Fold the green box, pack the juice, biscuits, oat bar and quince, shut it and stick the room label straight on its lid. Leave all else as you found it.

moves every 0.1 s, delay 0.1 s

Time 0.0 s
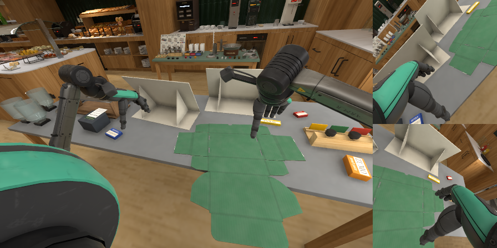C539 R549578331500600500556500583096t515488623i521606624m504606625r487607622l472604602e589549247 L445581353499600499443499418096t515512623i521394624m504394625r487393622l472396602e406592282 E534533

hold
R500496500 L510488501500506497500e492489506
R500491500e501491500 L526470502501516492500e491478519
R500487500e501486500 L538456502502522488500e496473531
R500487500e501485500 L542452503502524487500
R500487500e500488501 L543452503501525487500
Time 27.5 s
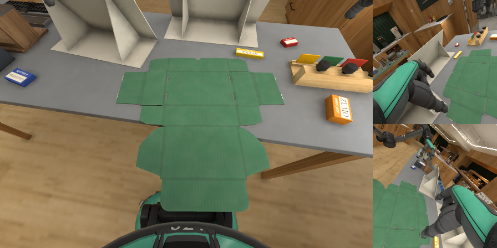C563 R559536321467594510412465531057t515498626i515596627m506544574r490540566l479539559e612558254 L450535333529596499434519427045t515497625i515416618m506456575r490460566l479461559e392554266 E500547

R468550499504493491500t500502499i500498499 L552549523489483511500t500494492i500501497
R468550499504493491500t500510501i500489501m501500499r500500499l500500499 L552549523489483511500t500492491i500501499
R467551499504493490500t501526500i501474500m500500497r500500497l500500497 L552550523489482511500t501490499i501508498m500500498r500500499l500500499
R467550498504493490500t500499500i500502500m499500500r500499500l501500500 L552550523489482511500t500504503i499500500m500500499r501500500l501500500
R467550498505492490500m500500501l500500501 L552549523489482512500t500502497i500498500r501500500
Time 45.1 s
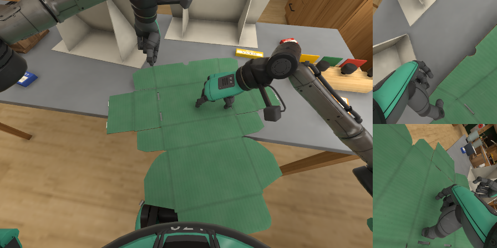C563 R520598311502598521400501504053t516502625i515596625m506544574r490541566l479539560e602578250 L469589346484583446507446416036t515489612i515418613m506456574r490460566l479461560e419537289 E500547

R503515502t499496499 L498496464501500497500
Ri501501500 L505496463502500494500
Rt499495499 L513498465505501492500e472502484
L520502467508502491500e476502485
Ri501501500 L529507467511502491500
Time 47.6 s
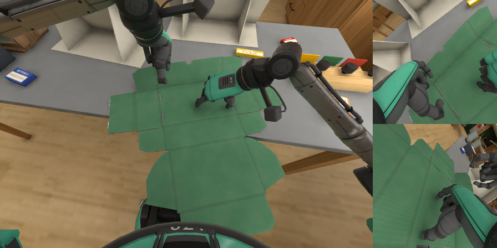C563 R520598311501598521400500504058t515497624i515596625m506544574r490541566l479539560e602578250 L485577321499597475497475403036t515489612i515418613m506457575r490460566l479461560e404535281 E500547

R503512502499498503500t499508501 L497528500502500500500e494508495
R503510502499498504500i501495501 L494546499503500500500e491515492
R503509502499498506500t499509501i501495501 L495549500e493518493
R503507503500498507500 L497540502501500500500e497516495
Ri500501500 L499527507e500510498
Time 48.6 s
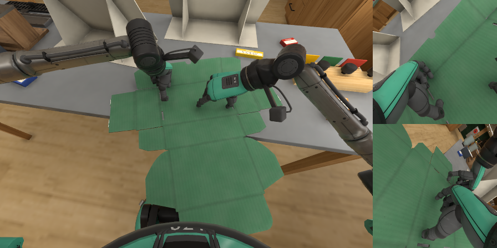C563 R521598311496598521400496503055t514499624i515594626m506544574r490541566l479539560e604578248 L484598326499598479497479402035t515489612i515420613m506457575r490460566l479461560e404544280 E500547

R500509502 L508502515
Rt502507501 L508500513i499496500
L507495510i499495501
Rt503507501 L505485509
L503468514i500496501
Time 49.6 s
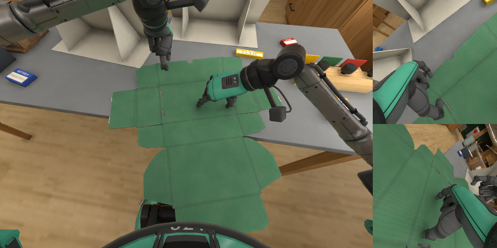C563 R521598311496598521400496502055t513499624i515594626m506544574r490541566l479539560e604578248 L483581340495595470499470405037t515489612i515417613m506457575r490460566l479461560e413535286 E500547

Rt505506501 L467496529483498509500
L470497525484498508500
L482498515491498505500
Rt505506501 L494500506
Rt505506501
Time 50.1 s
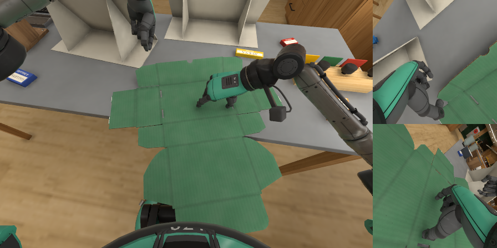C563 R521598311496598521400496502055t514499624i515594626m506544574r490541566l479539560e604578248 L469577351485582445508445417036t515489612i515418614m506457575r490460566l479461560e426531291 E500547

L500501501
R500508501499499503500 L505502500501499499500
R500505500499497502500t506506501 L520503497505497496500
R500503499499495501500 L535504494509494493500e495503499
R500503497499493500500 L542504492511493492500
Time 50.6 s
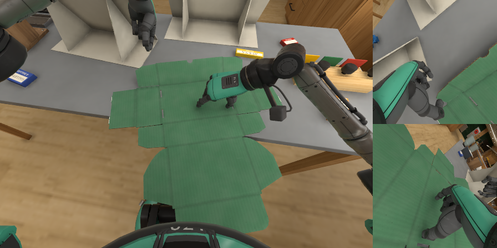C563 R521598311497598521400496501055t515499624i515594626m506544574r490541566l479539560e603577248 L472578351488584447509448415036t515489612i515418614m506457575r490460566l479461560e425532290 E500547

R500505495499492498500 L542506492511493492500
R500507494499492497500 L539513492509494493500
R499510495499493497500t504504500 L534523494507495495500
R500513496499495498500 L527533498505497497500
R500515496499496499500 L520535500
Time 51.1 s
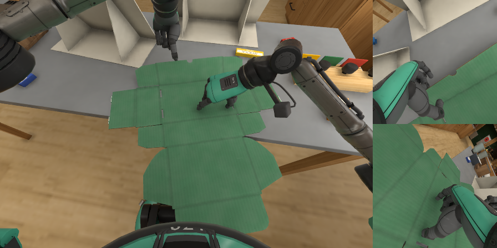C563 R521598309498598521401501488054t516500624i512594626m506544574r490541566l479539560e602577251 L493585347504593463514463408036t515489612i515418614m506457575r490460566l479461560e427538291 E500547

R500515497t503503501i504501500 L509523501
Ri505501500
Ri506502500 L500502501
Ri507502500
R501516498
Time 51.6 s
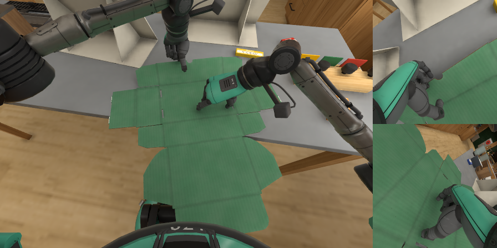C563 R521598309498598522401501487055t516499625i512594625m506544574r490541566l479539560e602577251 L497593348505593465514464408036t515489612i515418614m506457574r490460566l479461560e429540291 E500547

Rt503504501i508502501
R501517498 Lm500499500
Ri509502501
R501518498t502504500i509502501
Ri510502501
Lm501501500
hold
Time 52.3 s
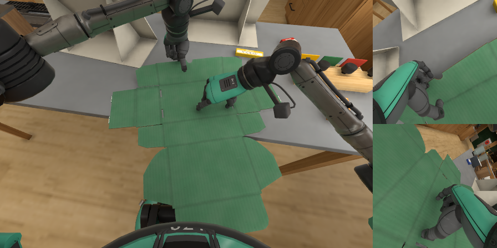C563 R521598309498597522401501487055t516499624i513595625m506544574r490541566l479539560e602577251 L497593348505593465514464408037t515489612i515418614m506456574r490460566l479461560e429540291 E500547

Ri510501501
Rt501504501 L501500498m500501501
Ri510501501 L502495488e493494499
Ri510501501 L503489479
L503485474
Rt500505501i510501500 L503484474m499500500
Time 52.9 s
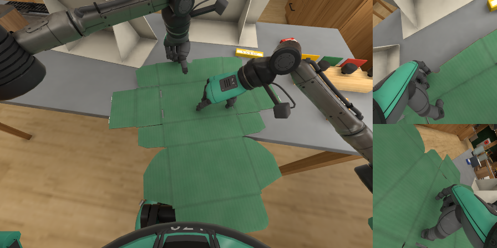C563 R521598309497597522401500487056t516498624i514595626m506544574r490541566l479539560e602577251 L498589342505594465514465407037t515489612i515417614m507457575r490460566l479461560e426539291 E500547

L500488470m499499500
L496495468
L490502469i501506499
Ri508499501 L487509471i501507499
L487515474e480505491
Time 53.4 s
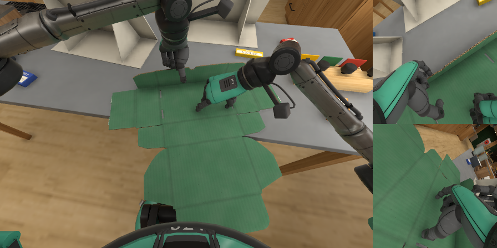C563 R521598309497598522401500487056t515498624i516596625m506544574r490541566l479539560e602577251 L496585327505594466514466407038t515489612i515415613m506456575r490460566l479461560e418538288 E500547

L490517479i500505500e484504492
Ri507499502 L494512488
Ri507498502 Li499504500
hold
hold
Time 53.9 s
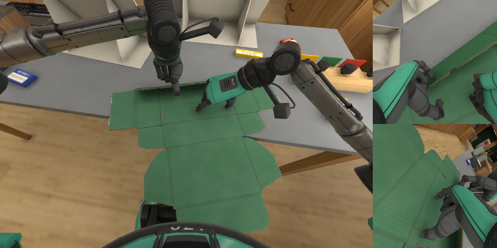C563 R521599309497598522401500487056t515499624i516596626m506544574r490541566l479539560e602577251 L492589320505594466514466407037t515489612i515417613m506456575r490460566l479461560e411540285 E500547

L493496513i499505501
L486489525498499500500
Ri506498500 L481490535
Ri506497500 L479496535i500501500
L470499528496500500500i500499500m501500500
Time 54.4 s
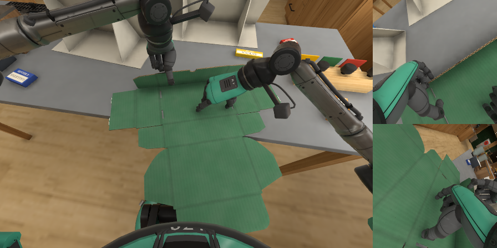C563 R521599309497598522401500487056t515498624i516596625m506544574r490541566l479539560e602577251 L486586331505593464514464408035t515489612i515422614m506456575r490460566l479461560e411538285 E500547

Rt500505501 L461498519493500499500i500497500
L454497512490500498500i500496500
L456497509490500498500e482496490
L471499506493500499500
Ri505497502
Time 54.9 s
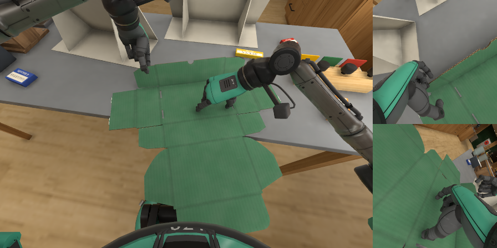C563 R521598309497598522401500487057t515498624i516595625m506544574r490541566l479539560e603577251 L467584336507587452513451414037t515489612i515418614m507456575r490460566l479461560e404537281 E500547

Rt500506501
hold
Rt501506500 L500501502
hold
Ri506496501 L499501502
hold
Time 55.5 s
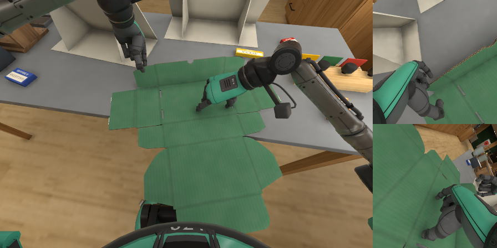C563 R521598309497598522401500487056t514498624i515596626m506544574r490541566l479539560e603577251 L466584336507587451513451414037t515489612i515418614m507456575r490460566l479461560e403537281 E500547

hold
hold
L490510495496499499500
L481518487493499499500
Rt502507501i506495501 L484514475
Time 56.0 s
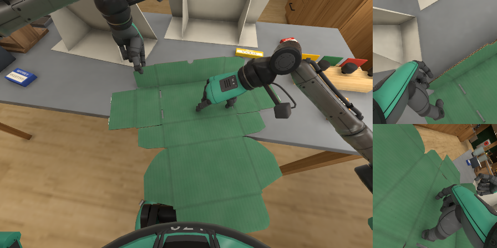C563 R521598309497598522401500487056t515498624i515596625m506544574r490541566l479539560e602577251 L462587333508585447514447416037t515489612i515418614m507456575r490460566l479461560e400538278 E500547

L496503467
Rt502508502 L508497462501500500500
L516500462503500500500m499500500e488498489
Rt502509502 L524502466507500501500i500501500
L528503472510501502500
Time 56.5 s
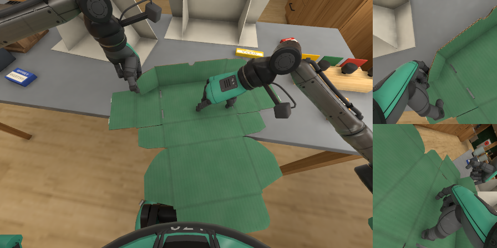C563 R521598309497598522401500487056t515498624i515595625m506544574r490541566l479539560e603577251 L464587317508586450514450415037t515489612i515417613m506456574r490460566l479461560e393539272 E500547

Rt502510501i506495502 L521503483507501501500
hold
L501501501500500500500i501502500
L500501502
Ri506494501
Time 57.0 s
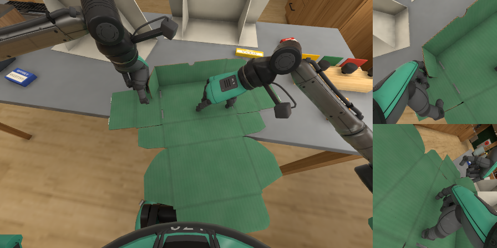C563 R521598309497598522401500486056t515498625i515596626m506544574r490541566l479539560e603577251 L471587311507591459514458410037t515489612i515418614m506456574r490460566l479461560e393539272 E500547

hold
Rt502509501 L502502501500500500500
Ri505493502 L514503498505500501500i500501500
L527505496511500502500
L534505504513500502500
L532503515511500502500
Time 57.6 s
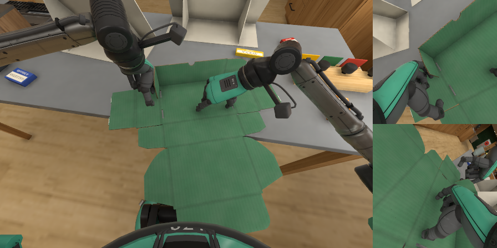C563 R521598309497598522401500486056t515498624i515595626m506544574r490541566l479539560e603577251 L478589310505595468515468407036t515489612i515418613m506456574r490460566l479461560e398540277 E500547

L526504525e525499518
Ri506493501 L519506528502500501500e523499515
L513509527i500499500e517501510
L508510522
L502504510
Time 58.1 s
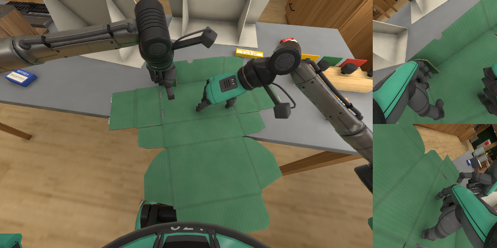C563 R521599309497598522401500486056t515498624i515595625m506544574r490541566l479539560e602577251 L488592321503597475516475404036t515489612i515418613m506456574r490460566l479461560e409541284 E500547

L496496496
Ri506492502 L491487483i500499500
L488478477
L487468477
L488463482
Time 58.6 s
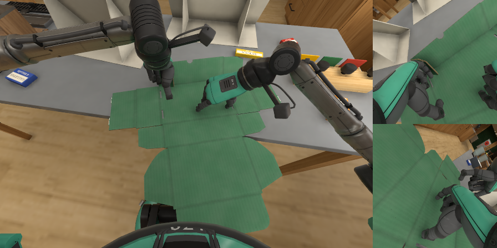C563 R521599309497598522401500486056t515498624i515595625m506544574r490541566l479539560e603577251 L485585315504597476516476404037t515489612i515418613m506456574r490460566l479461560e403538281 E500547

L492475490499500500500
Rt503509501 Le496493498
L500500501
Ri506491501
Rt503510501
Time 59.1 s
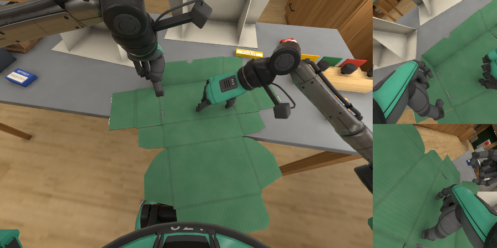C563 R521599309497598522401500486056t515498624i515595625m506544574r490541566l479539560e602577251 L482577311504597476516476404037t515489612i515418613m506456574r490460566l479461560e401535280 E500547

hold
L500501502
L499501501500502499500
L495501499504511497500
Ri506491502 L490501497508521494500
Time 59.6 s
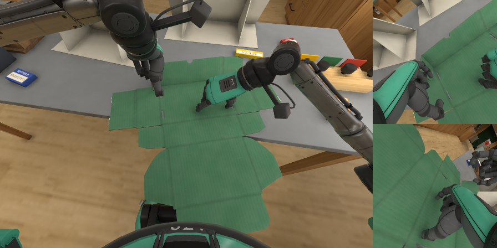C563 R521599309497598522401500486057t515498624i515595625m506544574r490541566l479539560e602577251 L482577311504597476513476404037t515489612i515418613m506456574r490460566l479461560e401535279 E500547

L487501495510526492500
L487501495510527492500
Ri505490502 L487501495511527492500
Rt503511501 L487502495511527491500
Ri505490502 L487503493510527491500
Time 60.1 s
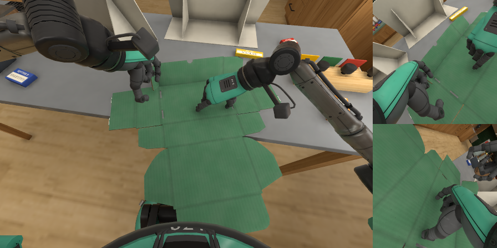C563 R521599309497598522401500486057t515498624i515595625m506544574r490541566l479539560e602577251 L476577308509599491466495406037t515489612i515418613m506456574r490460566l479461560e384537263 E500547

L487504491509527491500
Ri505490503 L488507488509527490500
L489510486508526490500
L490515482507526489500
Rt503511502 L491518479507526489500
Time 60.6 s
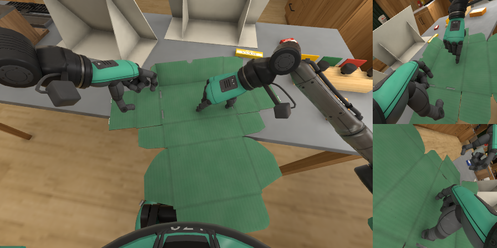C563 R521599309496598522401500486056t515498624i515595626m506544574r490541566l479539560e603577251 L470581300525597499424519437037t515489612i515417613m506456574r490460566l479461560e372536236 E500547

L492522476506526489500
Ri505490501 L493525473504525489500
L495527471503526488500
L496525471503526488500
L498517481502518492500
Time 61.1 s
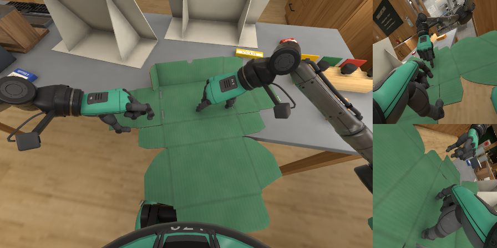C563 R521599309497598522401500486056t515498625i515595626m506544574r490541566l479539560e603577251 L468590287541591493411539475037t515489612i515417613m506456574r490460566l479461560e371535229 E500547

hold
Ri505491501 L501502500499502499500
L500501501
Ri506491501
L500502502
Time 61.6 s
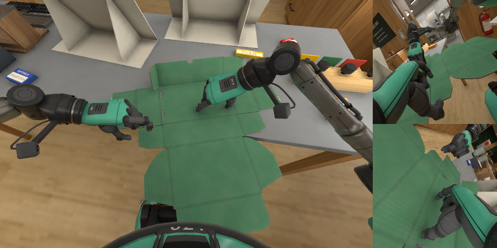C563 R521599309497598522401500486056t515498625i515595625m506544574r490541566l479539560e602577251 L468593283546588490411544485037t515489612i515417613m506456574r490460566l479461560e371536229 E500547

Rt503511501 L503514501
L506526501
L512528502500501500500
L518520503500503500500
L522506504500504500500e506510522
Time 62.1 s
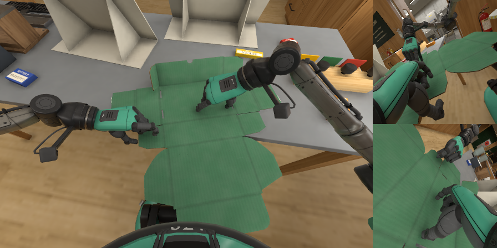C563 R521599309497598522401500486056t515498625i515595625m506544574r490541566l479539560e603577251 L471602283546588489411544486037t515489612i515417613m506456574r490460566l479461560e372540233 E500547

Ri505490502 L521494504500504500500e505506518
L515480504501504500500e503499511
L510472503502505501500
Rt503511501 L516466504504503502500t499498500
L525469506505500502500
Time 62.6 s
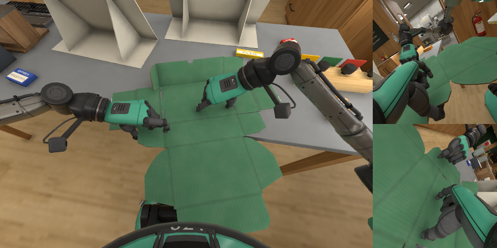C563 R521599309497598522401500486057t515497624i515595625m506544574r490541566l479539560e603577251 L480593284543589489410543495038t516490613i515417613m506456574r490460566l479461560e374541241 E500547

L532475508505497501500t499498500
L536484509504495500500t499498500
Rt504511501 L535499508503494499500
L531514507503494498500
L521525506503495497500e509510515
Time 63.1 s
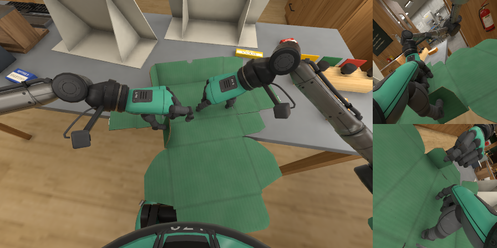C563 R521599309497598522401500486056t515498624i515595625m506544574r490541566l479539560e602577251 L496588287543590498410543490036t515488613i515417613m506456574r490460566l479461560e379544252 E500547

Rt504512501 L511528504503495496500t499499500e505510506
L503520502
Lt500501500
Ri506489502
L500501502t500502500
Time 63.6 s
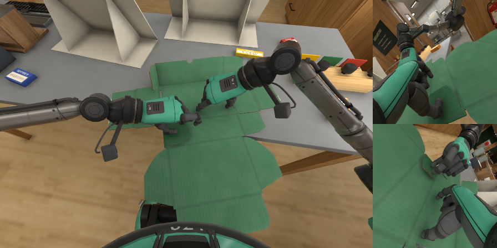C563 R521598309497598522401500486056t515498624i515595625m506544574r490541566l479539560e602577251 L499595288546589503412546488035t514487612i515417613m506456574r490460566l479461560e380546254 E500547

L499500502499500500500t500502500
L494488503496501500500t500503500
L486473503493502500500
L475465504492503502500t501502500
L465467506492503505500t501500500
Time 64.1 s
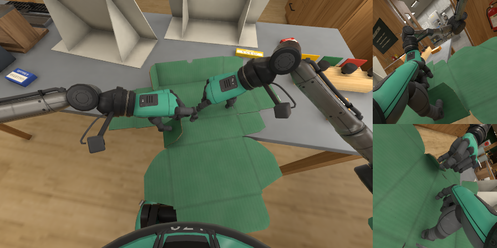C563 R521598309497598522401500486056t515498624i515595625m506544574r490541566l479539560e602577251 L495588288546589497412545487038t514490612i515417613m506456574r490460566l479461560e379545252 E500547

L455477511495502508500
Rt503513501 L447488517498501510500t500499500
L444503522501500510500
L445514526503499510500
L446521528504498509500
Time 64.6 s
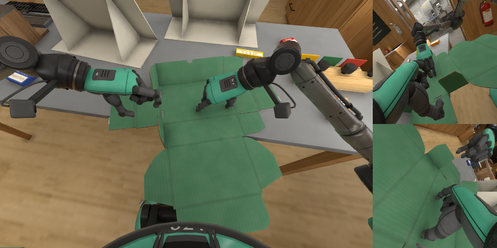C563 R521598309497598522401500486056t515498624i515595625m506544574r490541566l479539560e602577251 L467582296531595494406530487037t515489612i515417613m506456574r490460566l479461560e373537238 E500547

Ri505488502 L447523529504498509500
L448524528504498509500
L450523527504498509500
L466515518503498507500
L486507509
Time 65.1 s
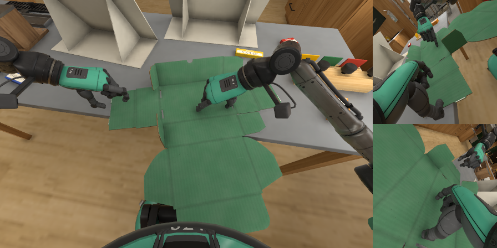C563 R521598309497598522401500486056t515498624i515595626m506544574r490541566l479539560e603577251 L443593309518598502403519485037t515489612i515417613m506456574r490460566l479461560e372536235 E500547

Ri505488501
Rt504514501
hold
Rt504514502
L501500501
Rt504515502 L502500501
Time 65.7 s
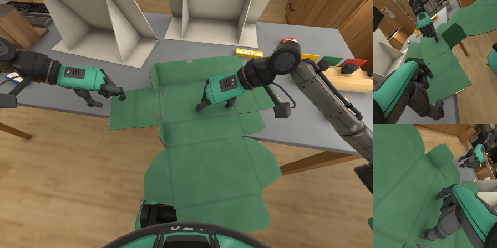C563 R521598309497598522401500486056t515498624i515595625m506544574r490541566l479539560e603577251 L442593309517598503403517485037t515489612i515417613m506456574r490460566l479461560e372536235 E500547

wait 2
Ri505487502
hold
L500505502500500501500
L501513502499500503500
L503520502499500504500e502501508
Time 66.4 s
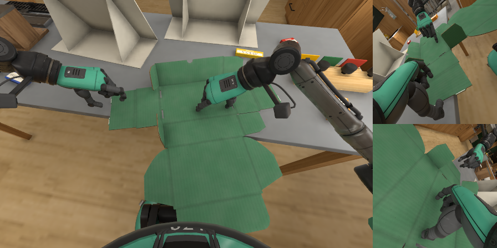C563 R521598309497598522401500486056t515498625i515595625m506544574r490541566l479539560e602577251 L443593309517599503403517485037t515489612i515417613m506456574r490460566l479461560e372536235 E500547

Rt504514501 L504522502499501505500
Ri505487502 L502517503
Ri505487503 L501510502500500502500
hold
hold
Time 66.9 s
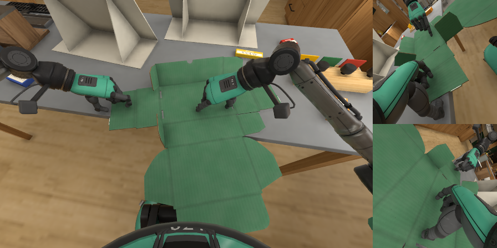C562 R521599309497598522401500486056t515498625i515595625m506544574r490541566l479539560e602577251 L443601310511599502402511485036t515488611i515417613m506456574r490460566l479461560e373538239 E500547

hold
Ri505487501 L504504502t500501502
L509503503
L512502503t499501502
L512502503
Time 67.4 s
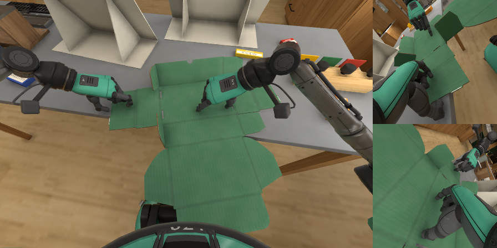C562 R521599309497598522401500486056t515498624i515595626m506544574r490541566l479539560e603577251 L445601310510599502402510485038t515490612i515417613m506456574r490460566l479461560e373538240 E500547

L509503503
L507503502499500498500
L505501502500500494500t500496500
L503498501501501489500t500495500
L502496501502501486500t500493499
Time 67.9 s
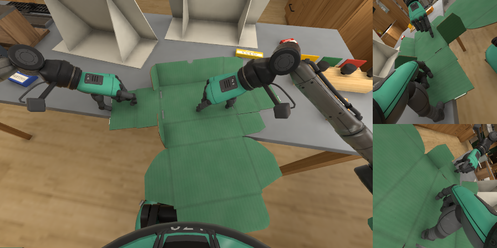C562 R521599309497598522401500486056t515497624i515595626m506544574r490541566l479539560e603577251 L448599311513599503402514485041t515493614i515417613m506456574r490460566l479461560e374538240 E500547

L502494502502500486500
L503492502501500488500t500491497
Ri505488501 L505489502501500490500t500491497
L509483502500500495500t500490496
Rt504515501 L514478503499500501500t500489496
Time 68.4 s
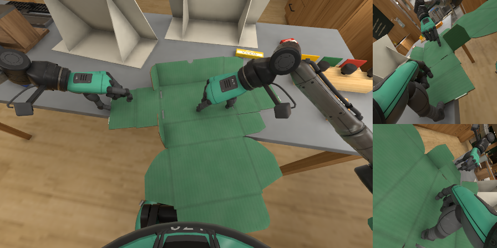C563 R521599309497598522401500486057t515497624i515594625m506544574r490541566l479539560e603577251 L448595311532595505406532485041t515493615i515417613m506456574r490460566l479461560e373537236 E500547

L521479503498501509500t500488495
L524484503497502515500
L524489502496501516500t499489496
Ri505491502 L517495499497501514500t500492497
L496506492499500504500
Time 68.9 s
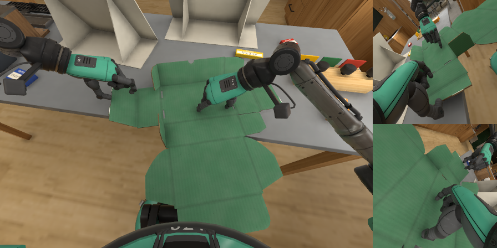C562 R521599309497598522401500486054t515499624i515593625m506544574r490541566l479539560e603577251 L453586311510599502402510485033t513485610i515417613m506456574r490460566l479461560e375537244 E500547

Ri505491502 L476516485500500493500t502497500
L469520488502500485500t501504502
Ri504491501 L476521494503500482500t501507503
L487523500503500481500
R502518499t504511501 L494523502502500482500t500504501
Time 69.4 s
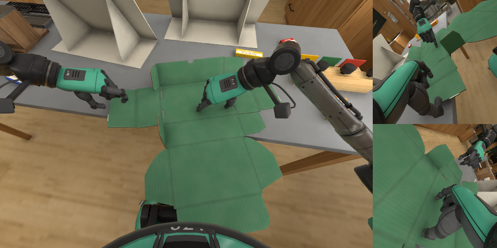C563 R521599309497598522401500486053t515500624i515594626m506544574r490541566l479539560e603577251 L444593306527596505405527486034t515486612i515417613m506456574r490460566l479461560e371535231 E500547

L498516502501500489500
hold
L501501502500500499500
Rt504511502i505492502 L501501502
Rt504510501 L500501502500500500500
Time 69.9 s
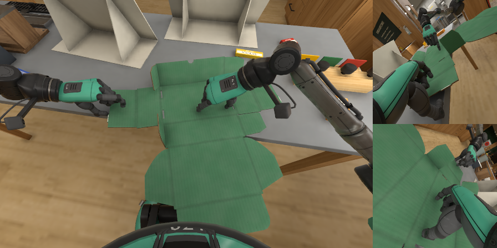C563 R521599309497598522401500486053t515500624i515594625m506544574r490541566l479539560e603577251 L444597306541591506410541486037t515489612i515417613m506456574r490460566l479461560e371537231 E500547

Rt504510501 L501501501
Ri505493502 L506501502500500500500
Rt504509501 L512501504500500499500
L516500505
Ri505494501 L515500504500500499500
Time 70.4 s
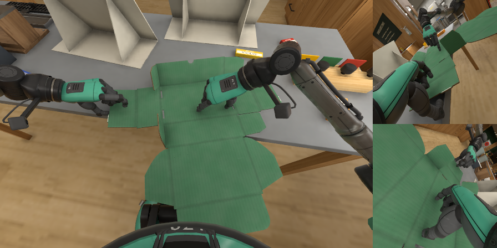C563 R521598309497598522401500486053t515500625i515593626m506544574r490541566l479539560e603577251 L447597307541591507410542486037t515489612i515417613m506456574r490460566l479461560e372538233 E500547

L510500503
Rt504508501
Ri505495501
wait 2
Rt504507501
Ri505496501
L499502502
hold
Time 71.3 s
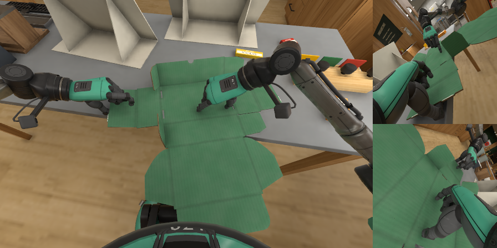C563 R521598309497598522401500486053t515500625i515594626m506544574r490541566l479539560e603577251 L450597307542591507410542487037t515489612i515417613m506456574r490460566l479461560e372538234 E500547

hold
Rt504506501i505497501
hold
Ri505497500 L502499501t501494494i501505494
Rt503505500 L505495501499500501500
Ri505498500 L507492502497500501500i501505496
Ri505498501 L506491503495501501500t500496499i500504499
